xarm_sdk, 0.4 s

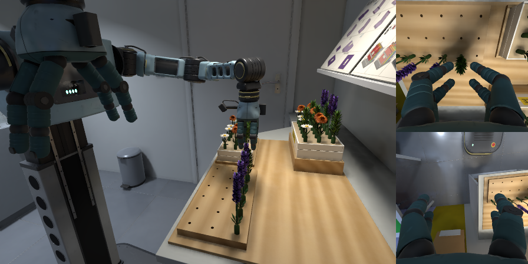R 439 -252 346, 0 0 -100, 0 100 0, 112, tips 19 -66 131, 19 66 131, -19 66 131, -19 -66 131. L 563 188 167, 0 0 -100, -9 100 1, 28, tips 18 22 131, 19 -22 131, -19 -22 131, -19 22 131. Base. Camera 685 -422 413, -41 85 -32, 91 42 -6
right.set_servo_cartesian([438.8, -251.9, 346.0, -179.9, -0.1, 180.0])
right.set_gripper_position(850)
right.move_thumb(18.6, -65.9, 131.1)
right.move_index(18.6, 65.7, 131.2)
right.move_middle(-18.6, 65.7, 131.2)
right.move_ring(-18.6, -65.7, 131.2)
left.set_servo_cartesian([562.8, 187.9, 166.7, 179.7, -0.2, -174.8])
left.set_gripper_position(211)
left.move_thumb(18.4, 21.8, 131.4)
left.move_index(18.6, -22.2, 131.0)
left.move_middle(-18.6, -21.8, 131.1)
left.move_ring(-18.6, 22.0, 131.5)
base.move(0.0, 0.0, 0.0)

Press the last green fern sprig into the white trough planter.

right.set_servo_cartesian([438.7, -251.6, 346.2, -180.0, -0.1, 180.0])
right.move_thumb(18.6, -65.8, 131.2)
left.set_servo_cartesian([563.7, 184.7, 165.1, 179.9, 0.2, -174.8])
left.set_gripper_position(209)
left.move_index(18.6, -21.5, 131.3)
left.move_middle(-18.6, -21.2, 131.4)
left.move_ring(-18.6, 22.1, 131.5)
base.move(0.0, -0.1, 0.0)
